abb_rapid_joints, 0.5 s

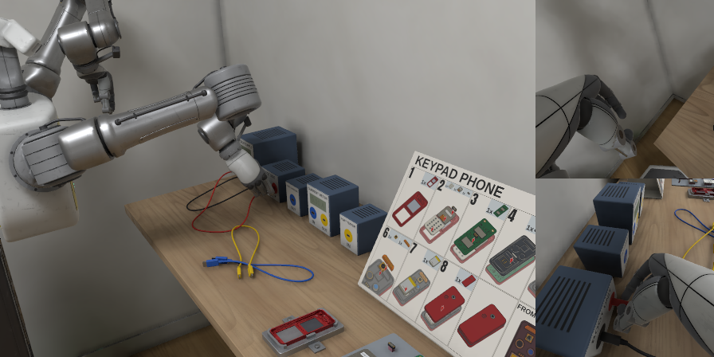R joints 99 36 -100 95 -107 86 8, 635 -86 38, 52 21 -83, -4 -96 -26, 2, tips 17 37 122, 19 62 123, 7 49 68, -12 46 60. L joints 136 53 -86 135 -54 102 -9, 288 130 292, 5 -7 -100, -35 -93 4, 10, tips 17 -32 122, 18 -69 123, 7 -47 80, -11 -43 71. Torso joints 621. Base. Camera 4 -1395 670, 40 83 -38, 88 -46 -8
T_ROB_R: MoveAbsJ [98.9,36.0,-100.2,95.3,-107.1,85.6,7.7], vmax, fine, tool0;
T_ROB_R: g_MoveTo 2.0;
T_ROB_R: Set_thumb [17.5,37.2,122.4];
T_ROB_R: Set_index [19.1,61.7,123.5];
T_ROB_R: Set_middle [7.2,49.1,67.6];
T_ROB_R: Set_ring [-11.5,46.5,60.2];
T_ROB_L: MoveAbsJ [136.1,52.9,-85.7,135.4,-54.3,101.6,-8.7], vmax, fine, tool0;
T_ROB_L: g_MoveTo 10.0;
T_ROB_L: Set_thumb [16.6,-32.0,122.5];
T_ROB_L: Set_index [18.1,-69.1,123.4];
T_ROB_L: Set_middle [7.1,-47.4,80.2];
T_ROB_L: Set_ring [-11.0,-43.5,71.0];
Set_torso [621.5];
Set_base [0.0,0.0,0.0];

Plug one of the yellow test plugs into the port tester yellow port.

T_ROB_R: MoveAbsJ [99.2,36.3,-100.1,96.0,-106.9,85.8,7.9], vmax, fine, tool0;
T_ROB_R: g_MoveTo 10.4;
T_ROB_R: Set_thumb [16.9,32.0,122.4];
T_ROB_R: Set_index [18.3,68.9,123.4];
T_ROB_R: Set_middle [7.2,48.1,78.0];
T_ROB_R: Set_ring [-11.2,43.3,70.7];
T_ROB_L: g_MoveTo 9.9;
T_ROB_L: Set_thumb [16.7,-31.5,122.5];
T_ROB_L: Set_index [18.1,-68.9,123.3];
T_ROB_L: Set_middle [7.0,-47.5,80.3];
T_ROB_L: Set_ring [-11.0,-43.5,71.1];
